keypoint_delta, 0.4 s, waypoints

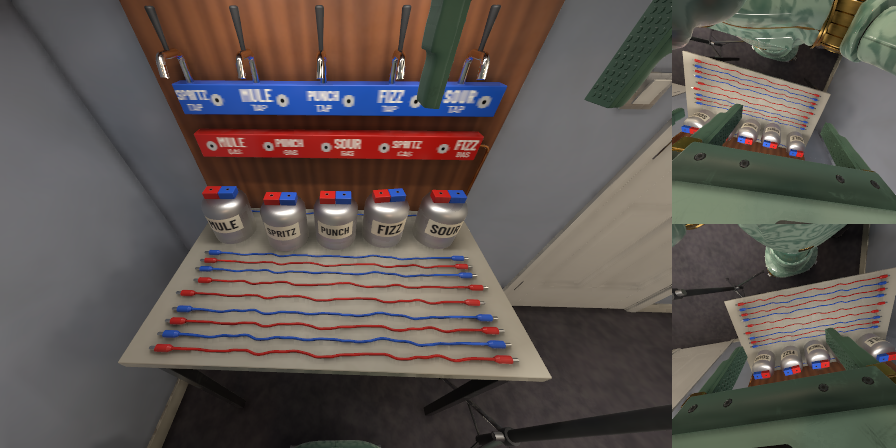R 123 35 167, 0 100 0, -100 0 -2, 110. L -141 -47 87, 0 100 0, -100 0 -2, 110. Base. Camera 549, 0 69 72, 100 0 0

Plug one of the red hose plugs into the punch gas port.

R498500502500500499500501499 L498501502500500500500499500 B532525548
